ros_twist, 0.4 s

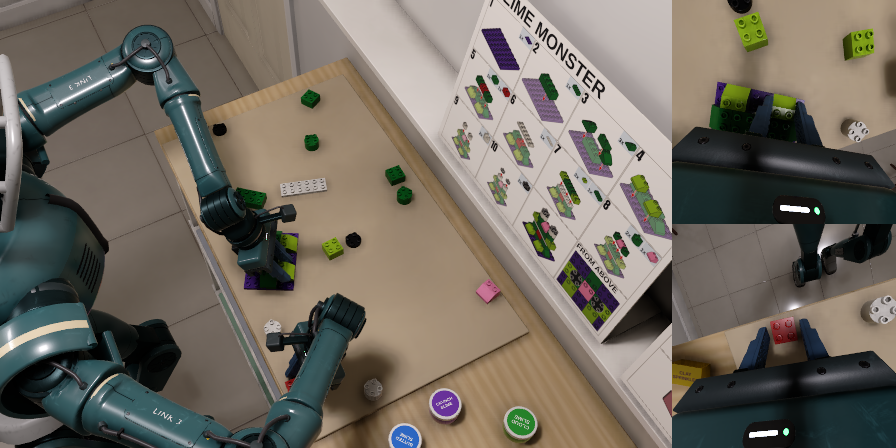R 360 -283 35, -42 4 -91, 8 100 1, 43. L 435 -63 44, 36 -20 -91, -50 -87 0, 30. Base. Camera 240 -759 1242, 23 51 -83, 89 -45 -4

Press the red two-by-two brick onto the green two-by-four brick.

right_twist: {linear: {x: 0.001, y: 0.000, z: -0.001}, angular: {x: 0.00, y: 0.00, z: 0.00}}
right_gripper: {position: 0.018}
left_twist: {linear: {x: 0.003, y: 0.007, z: -0.016}, angular: {x: 0.00, y: 0.01, z: 0.00}}
left_gripper: {position: 0.018}
cmd_vel: {linear: {x: 0.000, y: 0.000}, angular: {z: 0.000}}
